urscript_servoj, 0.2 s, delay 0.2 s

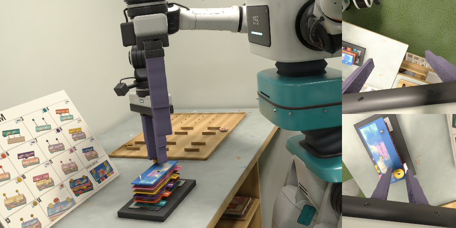R joints 98 5 -107 86 -80 75 46, 437 30 98, 0 0 -100, 52 -85 0, 34. L joints -24 124 29 96 121 -87 22, 426 397 290, 0 0 -100, 0 100 0, 128. Torso joints 348. Base. Camera 447 1102 462, -5 -97 -23, -99 8 -11
servoj([1.7181, 0.0889, -1.8666, 1.4958, -1.3960, 1.3047, 0.8113]) # right
rq_move(188) # right
servoj([-0.4228, 2.1698, 0.5129, 1.6838, 2.1088, -1.5243, 0.3779]) # left
rq_move(0) # left
set_torso([0.348])
set_base([0.000, 0.000, 0.0000])

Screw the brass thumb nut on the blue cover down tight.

servoj([1.6841, 0.0989, -1.8234, 1.4965, -1.4385, 1.3414, -0.0092]) # right
set_base([0.000, 0.000, 0.0004])
